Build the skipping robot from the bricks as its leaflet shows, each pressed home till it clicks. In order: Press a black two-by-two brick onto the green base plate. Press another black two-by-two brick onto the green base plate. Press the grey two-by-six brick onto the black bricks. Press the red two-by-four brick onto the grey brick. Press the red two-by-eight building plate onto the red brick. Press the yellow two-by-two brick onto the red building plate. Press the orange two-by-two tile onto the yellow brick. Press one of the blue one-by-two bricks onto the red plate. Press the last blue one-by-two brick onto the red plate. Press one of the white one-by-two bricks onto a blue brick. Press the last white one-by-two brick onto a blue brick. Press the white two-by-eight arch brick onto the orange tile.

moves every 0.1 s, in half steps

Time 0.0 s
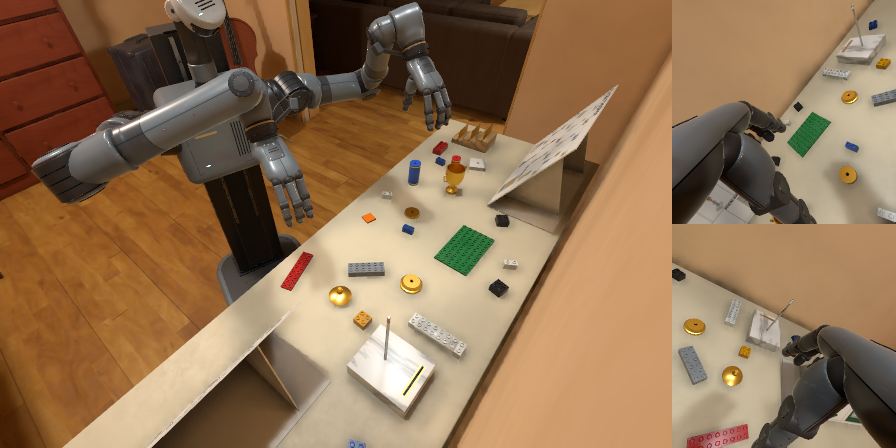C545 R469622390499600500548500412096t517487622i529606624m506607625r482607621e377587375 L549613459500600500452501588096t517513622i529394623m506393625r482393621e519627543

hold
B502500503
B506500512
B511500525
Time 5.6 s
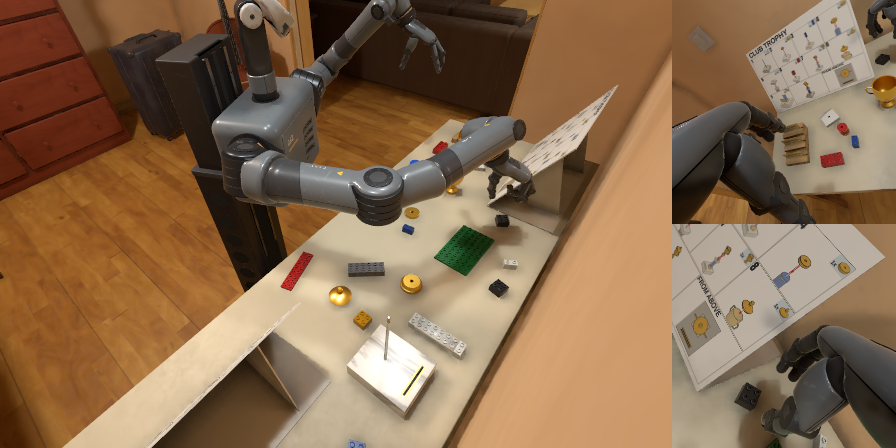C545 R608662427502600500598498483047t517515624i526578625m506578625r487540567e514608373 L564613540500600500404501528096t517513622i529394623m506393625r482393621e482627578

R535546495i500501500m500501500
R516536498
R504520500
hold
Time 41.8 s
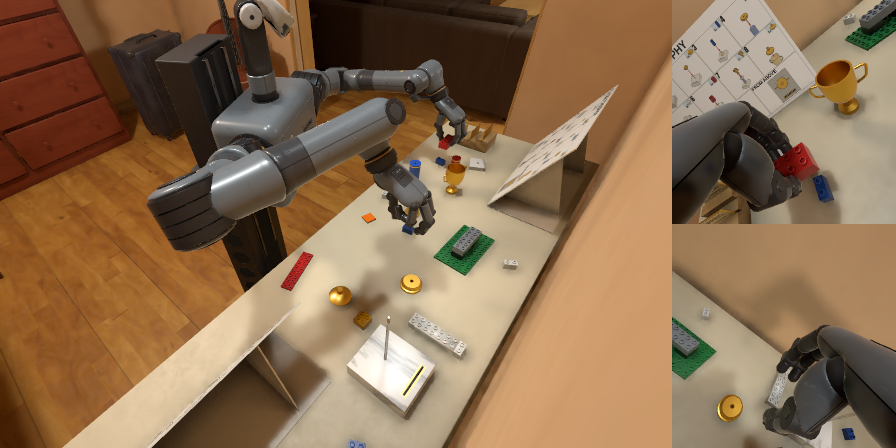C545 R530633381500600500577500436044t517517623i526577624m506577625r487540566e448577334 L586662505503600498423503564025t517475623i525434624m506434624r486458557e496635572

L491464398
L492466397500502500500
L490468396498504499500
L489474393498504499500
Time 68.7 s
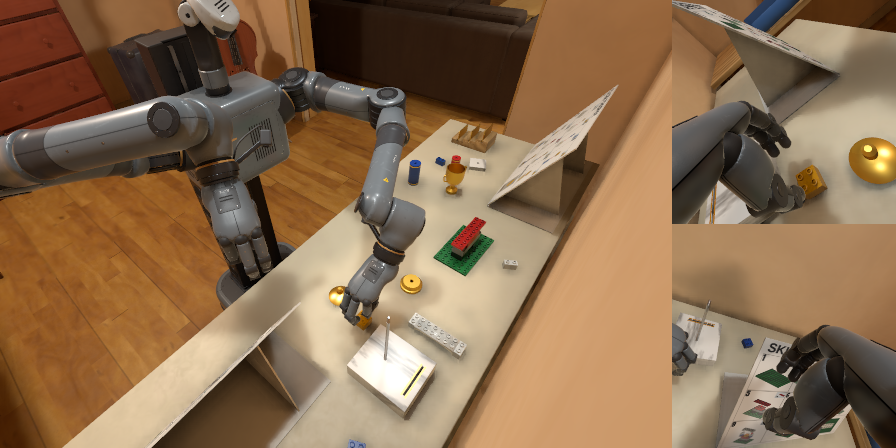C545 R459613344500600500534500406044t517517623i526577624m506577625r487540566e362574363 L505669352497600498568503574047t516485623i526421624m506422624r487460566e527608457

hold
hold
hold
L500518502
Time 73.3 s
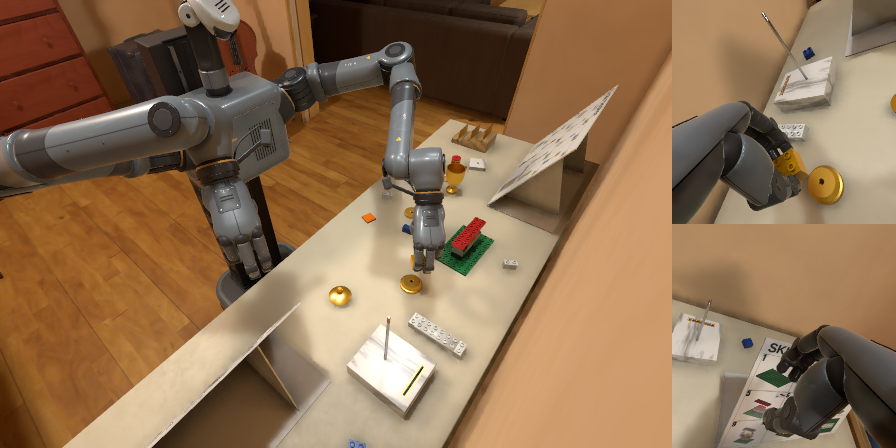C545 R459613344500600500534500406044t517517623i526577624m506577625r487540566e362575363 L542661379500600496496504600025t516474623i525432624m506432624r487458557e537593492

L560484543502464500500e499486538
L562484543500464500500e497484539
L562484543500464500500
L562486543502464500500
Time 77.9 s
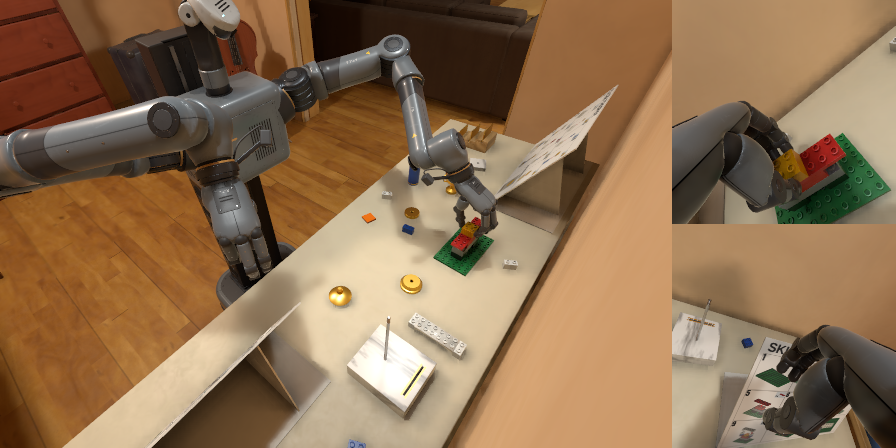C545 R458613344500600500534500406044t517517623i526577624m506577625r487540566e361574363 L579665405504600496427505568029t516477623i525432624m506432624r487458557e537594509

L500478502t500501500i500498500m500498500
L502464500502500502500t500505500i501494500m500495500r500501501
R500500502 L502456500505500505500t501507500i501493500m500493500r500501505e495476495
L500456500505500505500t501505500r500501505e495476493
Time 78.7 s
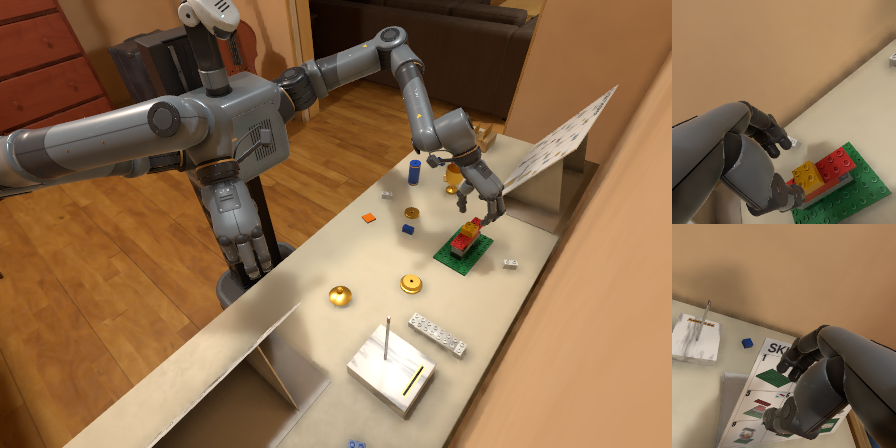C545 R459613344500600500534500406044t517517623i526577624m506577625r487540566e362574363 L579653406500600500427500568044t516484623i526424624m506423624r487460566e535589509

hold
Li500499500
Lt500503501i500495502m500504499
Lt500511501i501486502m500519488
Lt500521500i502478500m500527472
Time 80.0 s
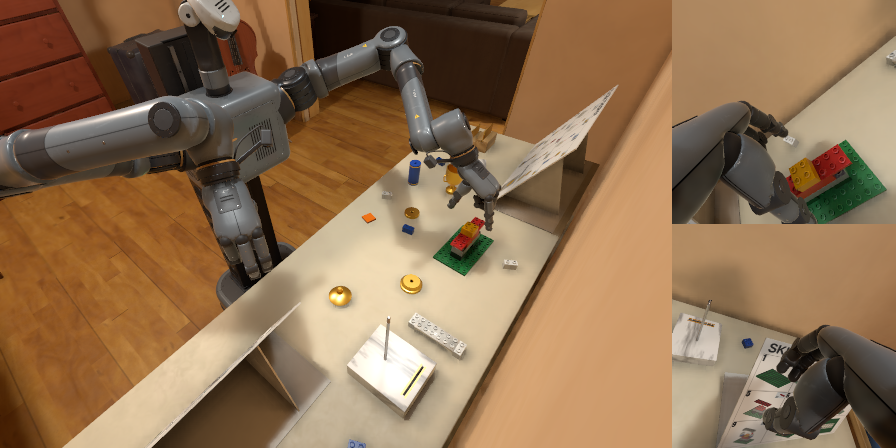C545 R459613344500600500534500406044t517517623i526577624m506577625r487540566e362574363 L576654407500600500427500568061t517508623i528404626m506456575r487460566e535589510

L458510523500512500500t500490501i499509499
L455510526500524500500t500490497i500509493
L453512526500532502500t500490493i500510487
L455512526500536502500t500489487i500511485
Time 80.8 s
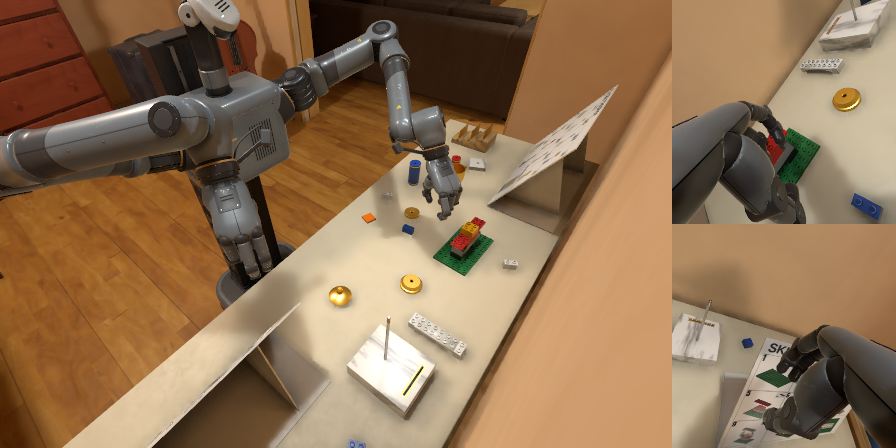C545 R459613344500600500534500406044t517517623i526577624m506577625r487540566e362574363 L558659417500600500463500593029t518485609i527423609m506456575r487460566e530589525

L454510524500538502500t500499499i500501500m500501500
L455512526500538502500t500498499i500503499
L457512525500536502500t500494498i499506498m500500497r500500498
L456510523500536500500t500499499i500500501m500499500r500500501
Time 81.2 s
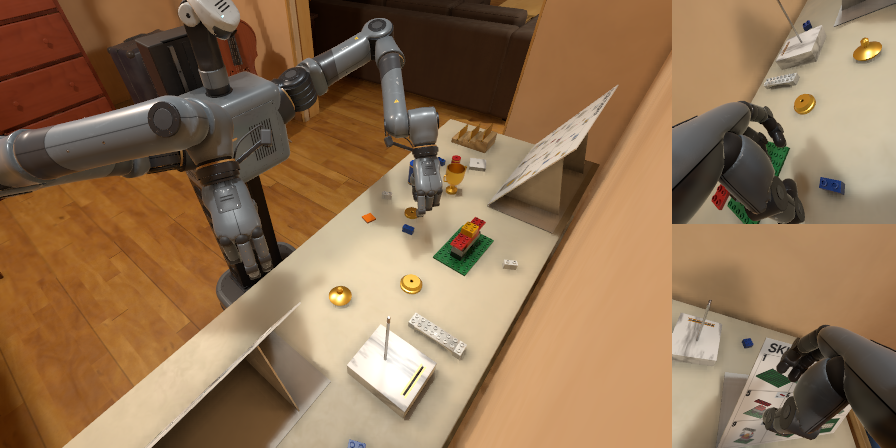C545 R459613344500600500534500406044t517517623i526577624m506577625r487540566e362574363 L547662423500600500493500600022t518481608i526429607m506456573r487460565e528588530

L454510524500538500500t499502500i500497501m500500501r500500501
L454512524500538502500t500503500m500500502
L457512525500538502500i500498500
L457510525500538500500
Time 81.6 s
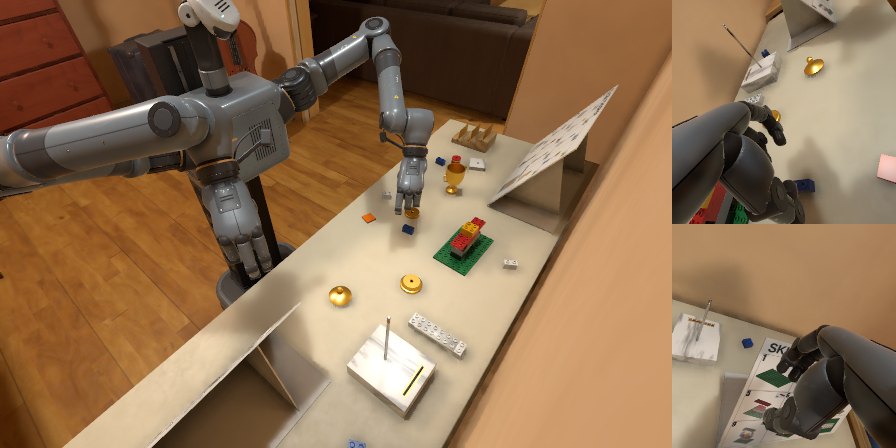C545 R459613344500600500534500406044t517517623i526577624m506577625r487540566e362574363 L537664428500600499522501598026t517483608i527424609m506456575r487460567e526588534

L457512525500536500500
L454514524502536502500
L456512523502538502500
L456512523500538500500
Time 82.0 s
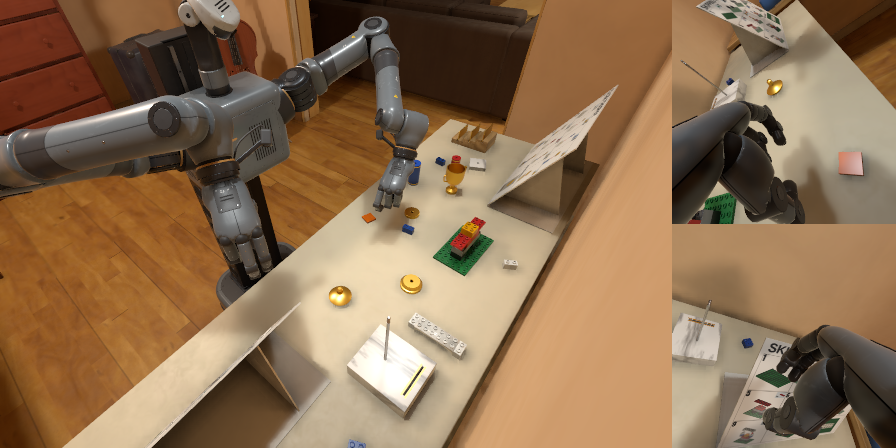C545 R459613344500600500534500406044t517517623i526577624m506577625r487540566e362574363 L527667433500600500548500588026t518483608i527424609m506456575r487460567e525588535

L457516525500536500500
L456518523500536500500e503496492
L458520523500538502500
L462522521500536502500
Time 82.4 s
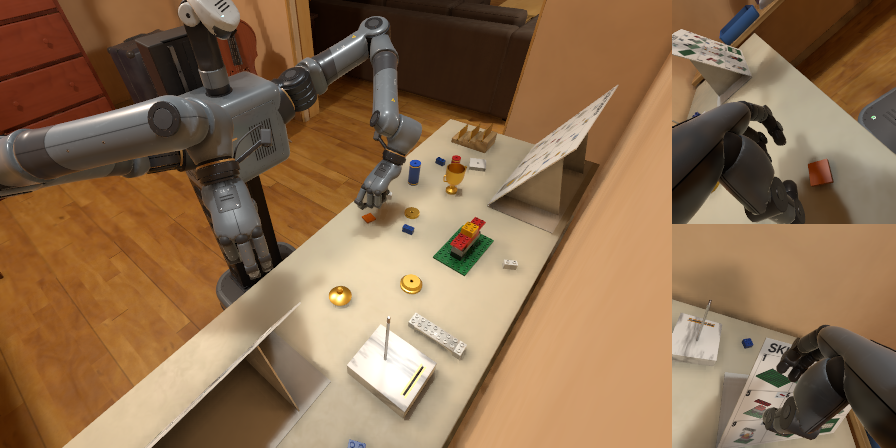C545 R459613344500600500534500406044t517517623i526577624m506577625r487540566e362574363 L518671438500600499570501571026t518483608i527424609m506456575r487460567e525588534

L474528515502524500500
L487530508502512500500
L494520503
hold
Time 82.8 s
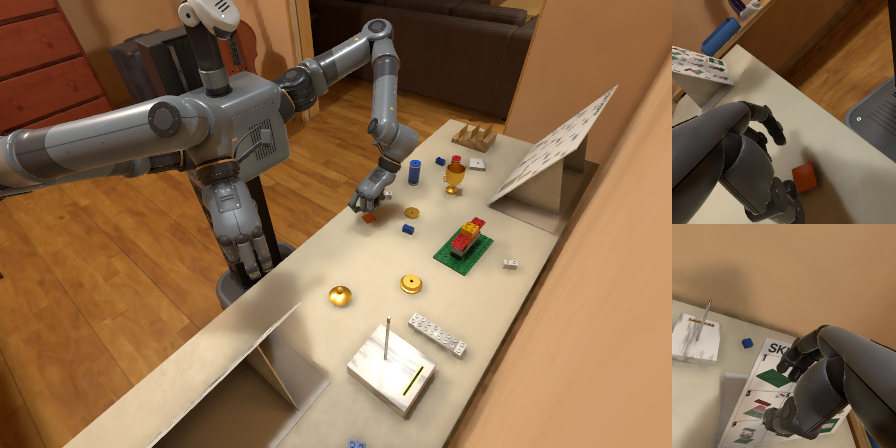C545 R459613344500600500534500406044t517517623i526577624m506577625r487540566e362574363 L515676440500600500576500565026t518483608i527424609m506456575r487460567e527589532

hold
hold
L502514500
L504530500
L504542500
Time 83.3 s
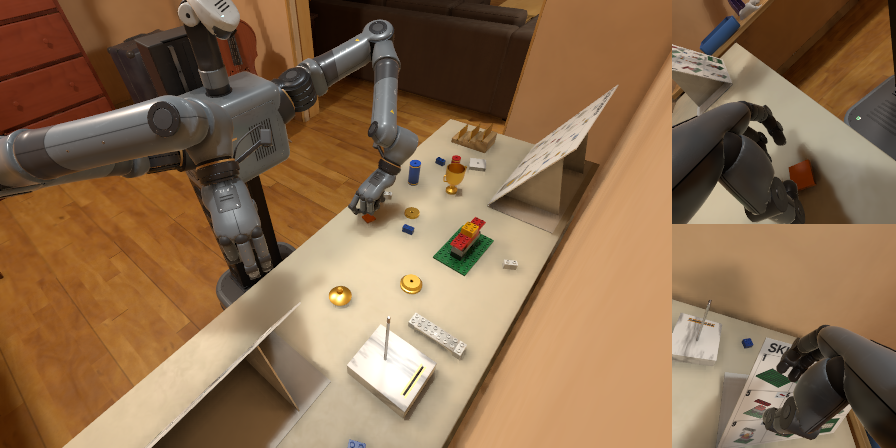C545 R459613344500600500534500406044t517517623i526577624m506577625r487540566e362574363 L515679440500600500576500565026t518483608i527424609m506456575r487460567e528590530

L504542500
L502536500
L500526502
L500518500
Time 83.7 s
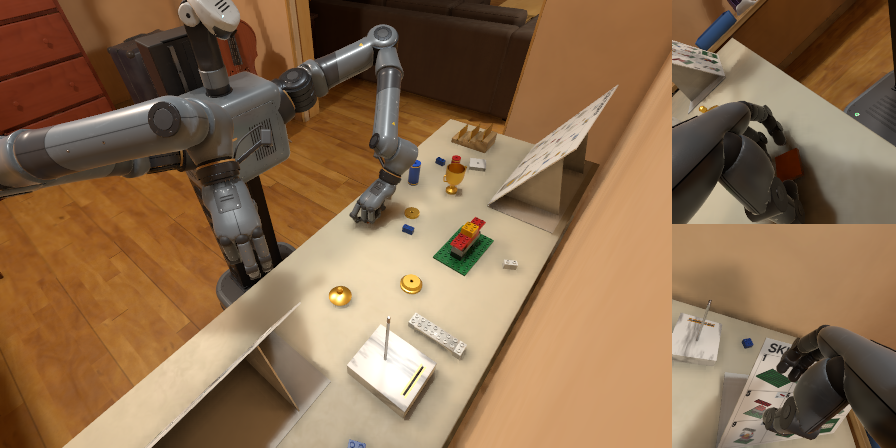C545 R459613344500600500534500406044t517517623i526577624m506577625r487540566e362574363 L516686440499600500576500565026t518483608i527424609m506456575r487460567e530593528

L500512500
hold
hold
Lt500497500i500502500
L500504502t500495500i500505500
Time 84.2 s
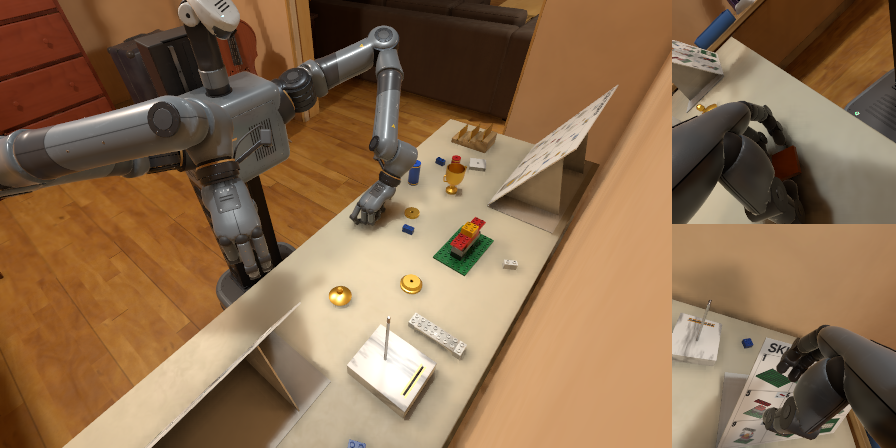C545 R459613344500600500534500406044t517517623i526577624m506577625r487540566e362574363 L516688440500600500576500565026t518483607i527424608m506456575r487460567e531593527

hold
Li500504501
R500500500 L500502500t500498501i500504501
Li500504501
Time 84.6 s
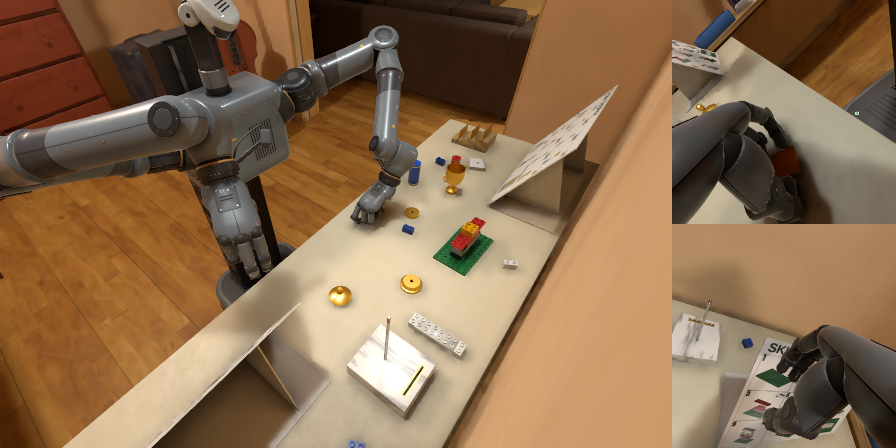C545 R459613344500600500534500406044t517517623i526577624m506577625r487540566e362574363 L516688440500600500576500565019t518479607i526430609m506456575r487460567e531593527

Lt500497500i500505500
Lt500496500i500505500
L500502500t500499500i500501500
Li500502499m500500499r500500499
Lt500498499i500503498m500500497r500500497
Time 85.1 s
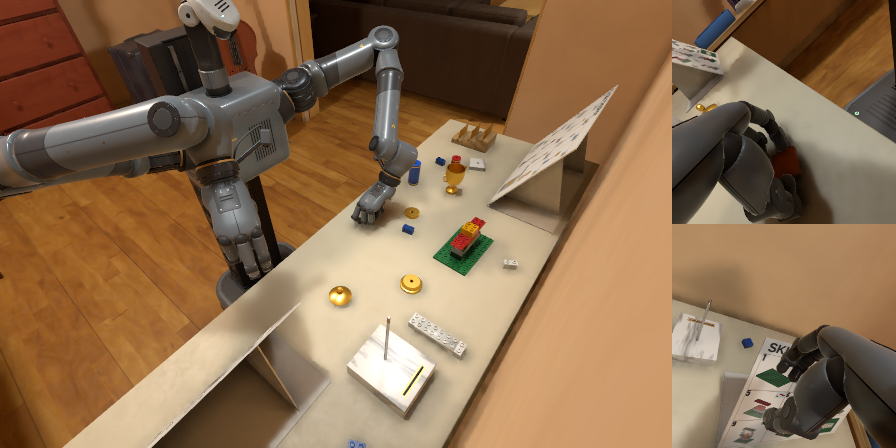C545 R459613344500600500534500406044t517517623i526577624m506577625r487540566e362574363 L516688440500600500576500565016t518477608i526434609m506456575r487460567e531593527

Li500503499
Lt500497499i500504499m500500497r500500497
L498500500t500495499i499506498m500500497r500500497
L498494500t501488497i499512495m500500497r500500497
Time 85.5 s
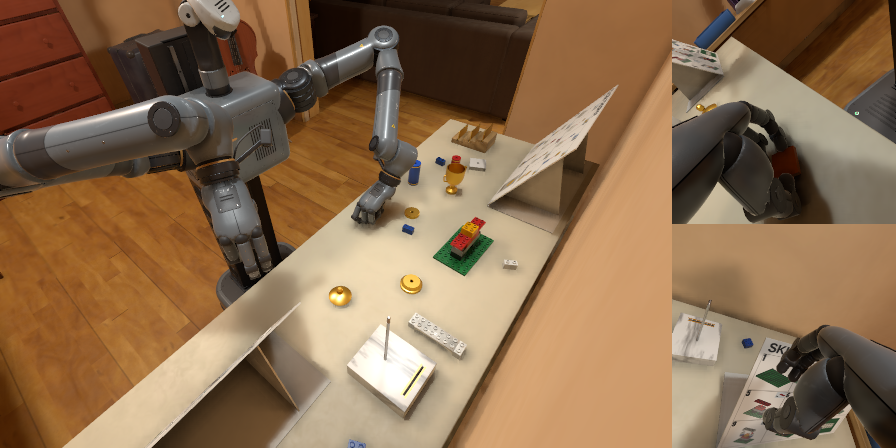C545 R459613344500600500534500406044t517517623i526577624m506577625r487540566e362574363 L516688440500600500576500565014t517476607i526434609m506456571r487460562e531593527

L500486500t502481493i498519490m500500497r500500497
L502476500t503478491i498521488m500500497
L504466498t503476489i498522488m500500497r500499498
L519456490498498500500t504476489m500500497r500499498
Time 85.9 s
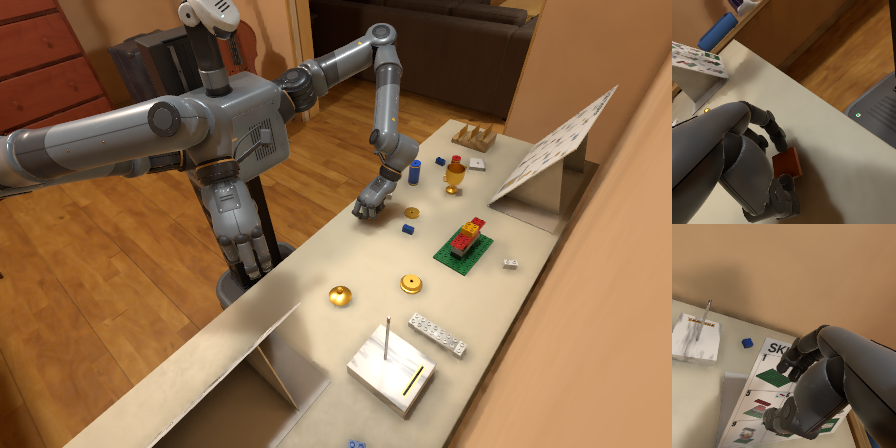C545 R459613344500600500534500406044t517517623i526577624m506577625r487540566e362574363 L516682439500600500576500565014t516476609i526435609m506456566r487459559e529592529

L536450480500494500500m500500497r500499498
L555448467500492500500i498522487m500499498r500499498
L570450459500490500500
L579456454500488500500
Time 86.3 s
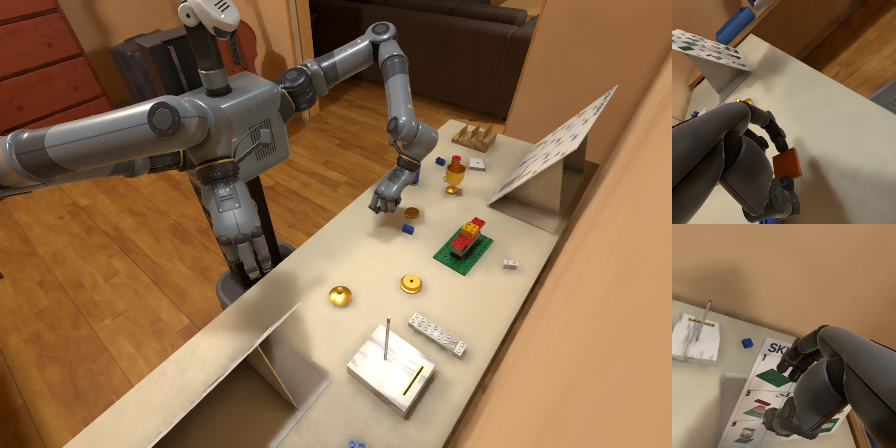C545 R459613344500600500534500406044t517517623i526577624m506577625r487540566e362574363 L527672433500600500572500569014t516476609i526435610m506455564r487458557e530590527

L583460454500488500500e517496456
L585462452500490500500
L585466452500490500500
L583468454500488498500
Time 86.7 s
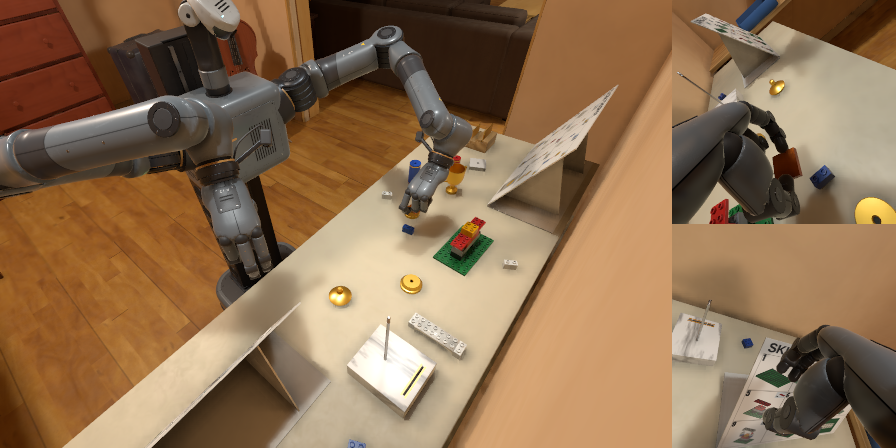C545 R459613344500600500534500406044t517517623i526577624m506577625r487540566e362574363 L546664423499600500566501575014t516476609i526435610m506455564r487458557e534590517

L583468454500488498500
L585468452500490498500e512502436
L585470450500490498500e512504428
L585474450500488498500e509512424
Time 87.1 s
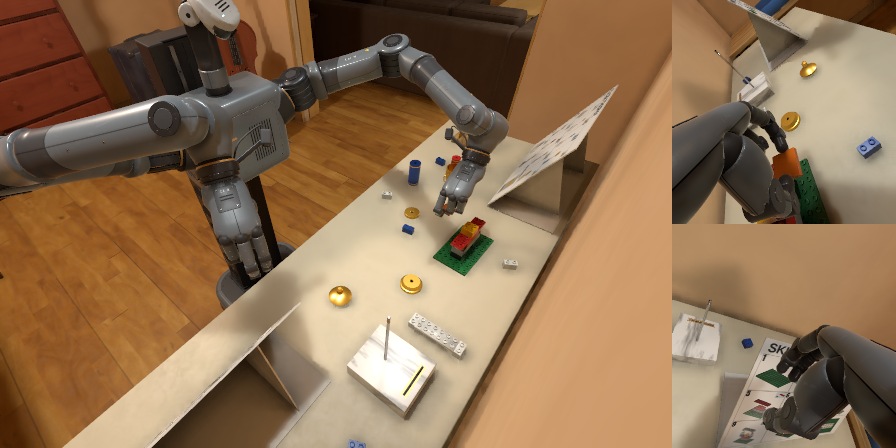C545 R459613344500600500534500406044t517517623i526577624m506577625r487540566e362574363 L567656411500600500559501581014t516476609i526435610m506455564r487458557e537592503

L581486454500490498500e505518421
L562504466500492498500
L542520477500492498500
L521528489
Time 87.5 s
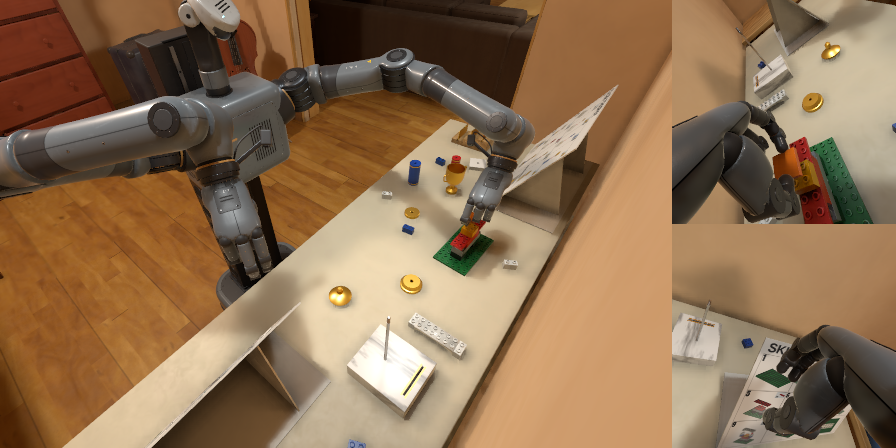C545 R459613344500600500534500406044t517517623i526577624m506577625r487540566e362575363 L578657405499600500554500584014t516476609i526435610m506455564r487458557e538596489

L506524497
L500514502t505476488m500500499r500499500
hold
L500500500
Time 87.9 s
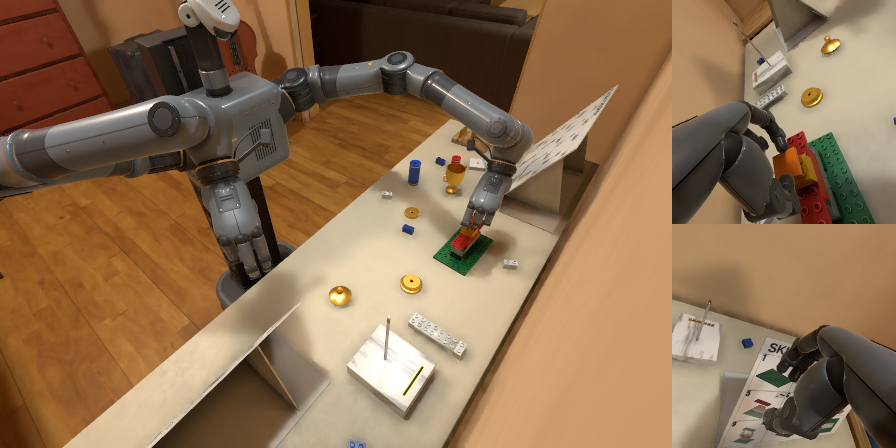C545 R459613344500600500534500406044t517517623i526577624m506577625r487540566e362575363 L579661405500600500554500584014t516476609i526435610m506455563r486457557e538598488

hold
L498502500
L498508500500504498500
L498514500502506498500
L498514500
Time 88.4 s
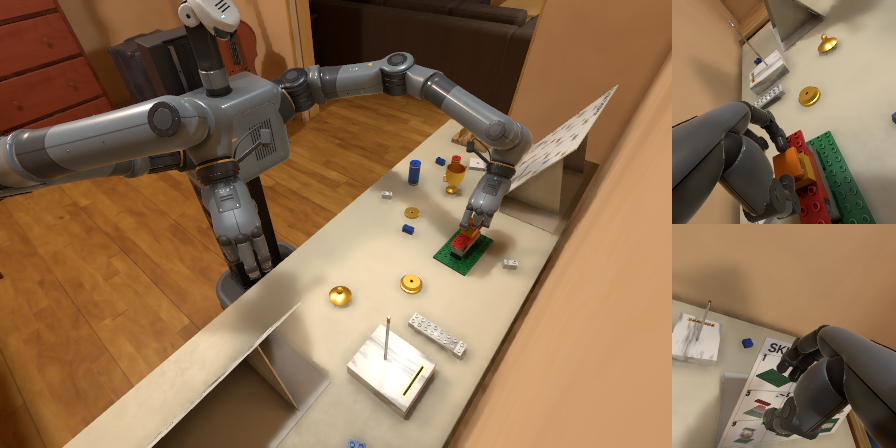C545 R459613344500600500534500406044t517517623i526577624m506577625r487540566e362575363 L579662405501600500556499583014t516476609i526435610m506455563r486457557e538599488

L500512500
L500508500
L500508502
hold
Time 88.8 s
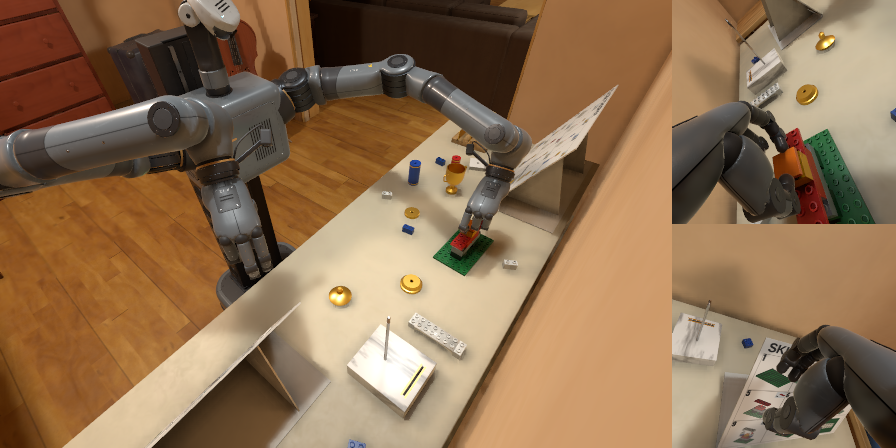C545 R459613344500600500534500406044t517517623i526577624m506577625r487540566e362575363 L579664405501600500556499583014t516475609i526435610m506455563r486457557e538599487

hold
hold
L500504502500494500500
L500502504500490500500
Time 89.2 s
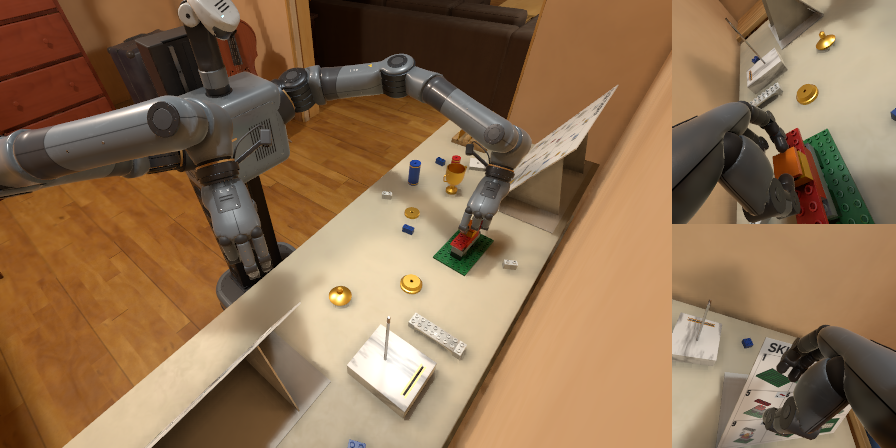C545 R459613344500600500534500406044t517517623i526577624m506577625r487540566e362575363 L579664405502600500556499583014t516475609i526434610m506455563r486457557e538599488

hold
L500504502500498500500
L502506500
L500512502
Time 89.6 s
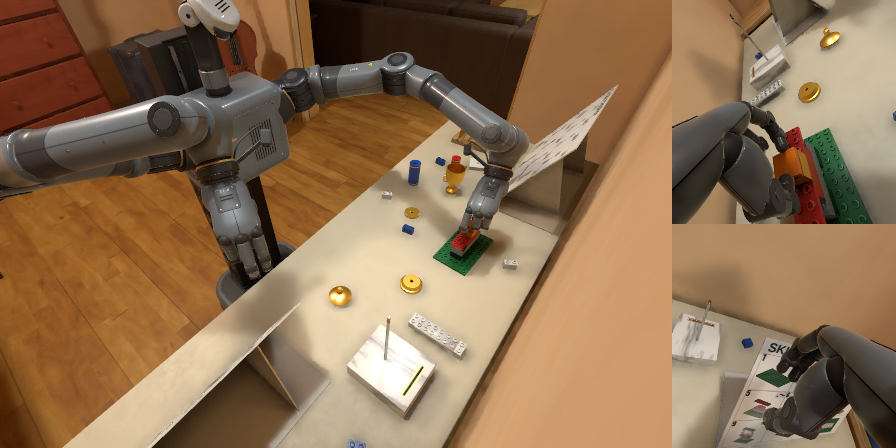C545 R459613344500600500534500406044t517517623i526577624m506577625r487540566e362575363 L579664405502600500552499585014t516475609i526434610m506455563r486457557e538599489

L500518502
L502520500
L502520500
hold
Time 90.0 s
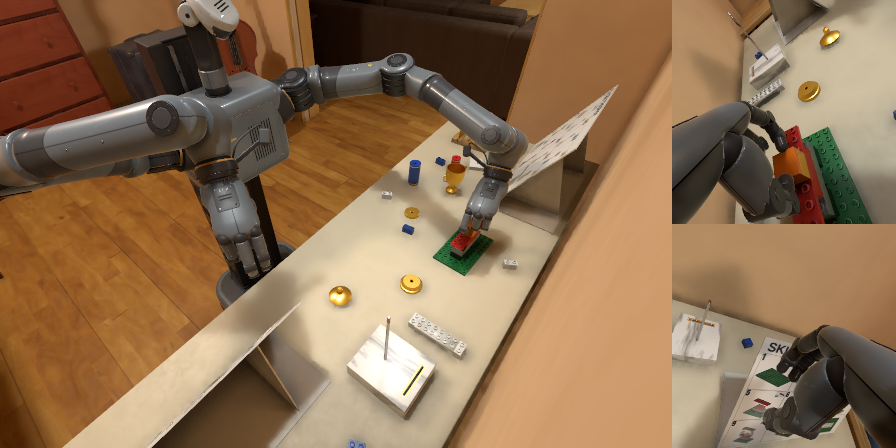C545 R458613344501600500534500406044t517517623i526577624m506577625r487540566e362575363 L579665405502600500552499585014t516475608i526434610m506455563r486457557e538600489

hold
L500508500t505482492i499518490e500494498
L500500500t501494498i499507497
L500498500t500501500i500499500
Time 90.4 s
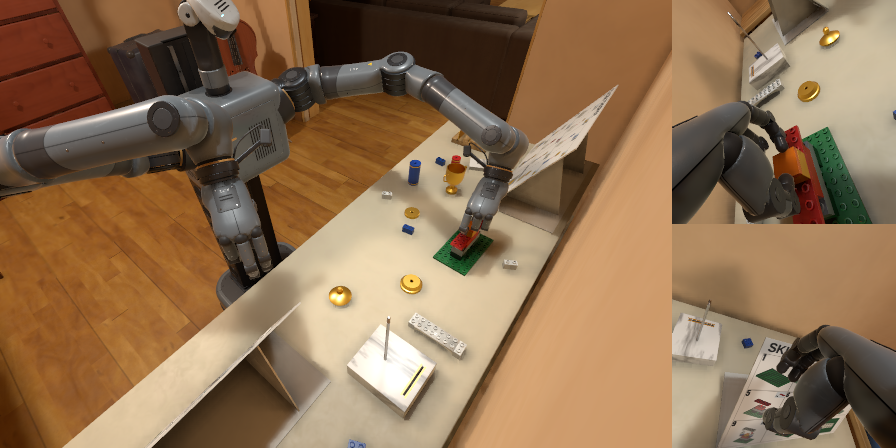C545 R459613344500600500534500406044t517517623i526577624m506577625r487540566e362574363 L579665405502600500552499585014t516475608i526434610m506455563r486457557e538599489

L500496502t500502500
L502486502498500502500t500503500i500498500
L506480499t500503500i500497500
L504486500498500502500t500506500i501493500m500501504r500501503
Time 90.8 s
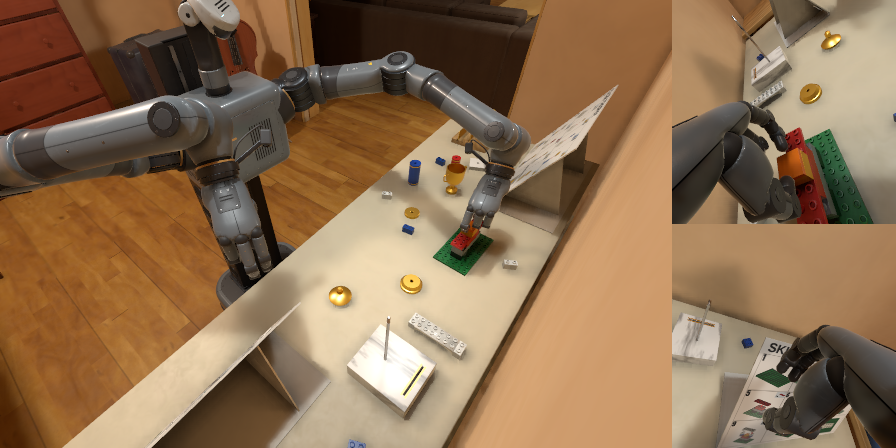C545 R459613344500600500534500406044t517517623i526577624m506577625r487540566e361574363 L579663405501600500552500585017t516478608i526433610m506455563r486457557e538598489

Lt501503499i501494499m500500506r500502506
L500498500m500499507r500502507
Lm500500506r500501505
Lt500497500i499504500m500501506r500501504
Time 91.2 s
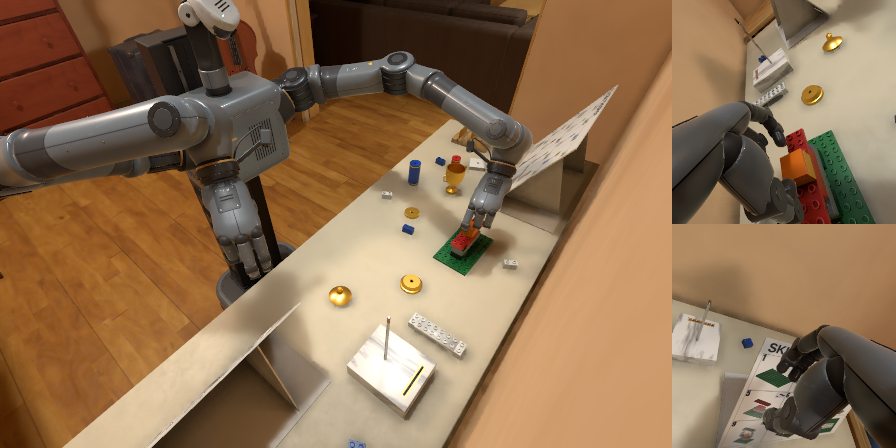C545 R459613344500600500534500406044t517517623i526577624m506577625r487540566e361574363 L579662405500600499552501585024t517481607i526426609m506455570r487459563e538598489

Lt500495500i499505500
L500502500i499505500r500500502
L500504500t500497500i499505500
Li499505500
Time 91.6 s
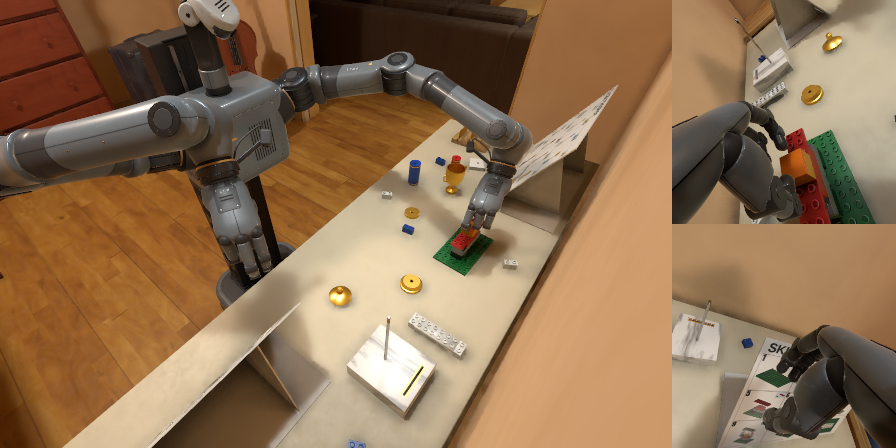C545 R459613344500600500534500406044t517517623i526577624m506577625r487540566e362574363 L579662405500600499552501585016t517477607i526432609m506456575r487460567e538598489

L500502500t500498500i499505500
Lt500497500i499505500
L498502500t500496500i499505500
L498502500t500496500i500506500
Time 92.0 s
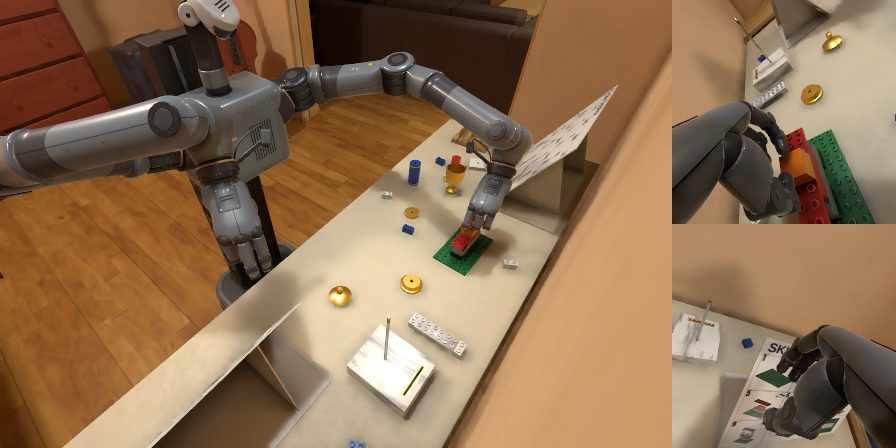C545 R459613344500600500534500406044t517517623i526577624m506577625r487540566e362574363 L579663405500600499552501585009t517473608i525439609m506456575r487460567e538599489

L500504500t500496500i500506500
Lt500497500i500506500
L500502500t500497500i500506500
L500502500t500496500i500505499
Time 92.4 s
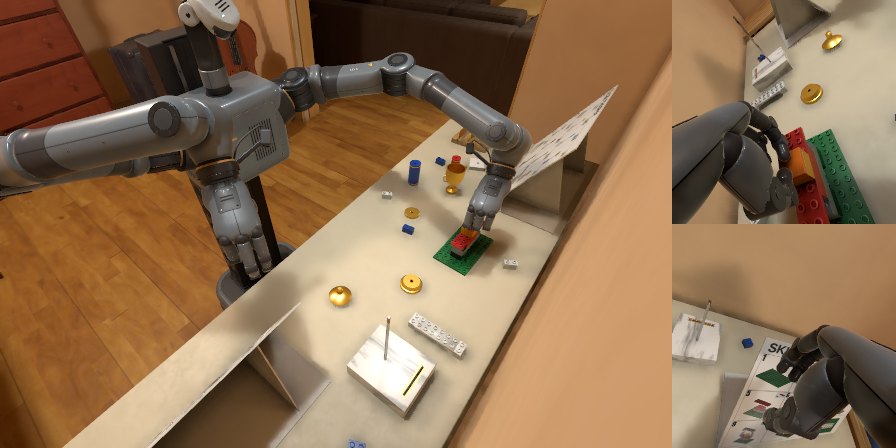C545 R459613344500600500534500406044t517517623i526577624m506577625r487540566e362574363 L579663405500600499552501585001t517469608i524447610m506456575r487460567e538599489

L500506500t500496500
L500510500t500495500
L500512500t500495500
L498516500t500496500
